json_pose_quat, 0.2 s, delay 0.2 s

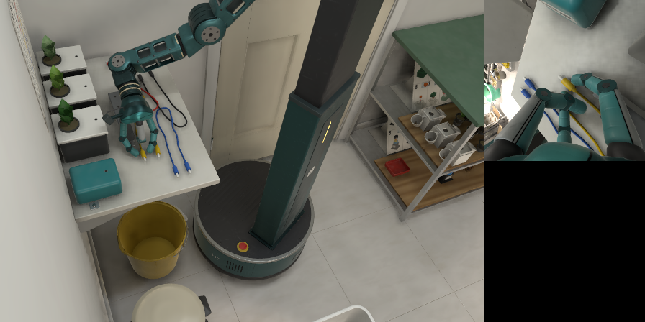R 175 455 22, -49 28 -83, 72 -42 -56, 30, tips 0 26 116, 19 11 152, -19 11 152. Base. Camera -451 998 1060, 30 -54 -79, -78 -61 12
{"arm": {"position": [0.175, 0.455, 0.022], "rotation": [0.253, -0.828, -0.478, 0.148], "gripper": 0.030, "thumb": [0.000, 0.026, 0.116], "index": [0.019, 0.011, 0.152], "middle": [-0.019, 0.011, 0.152]}, "base": [0.000, 0.000, 0.000]}

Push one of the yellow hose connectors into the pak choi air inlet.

{"arm": {"position": [0.176, 0.455, 0.016], "rotation": [0.253, -0.828, -0.478, 0.147], "gripper": 0.031, "index": [0.020, 0.011, 0.154], "middle": [-0.020, 0.011, 0.153]}}
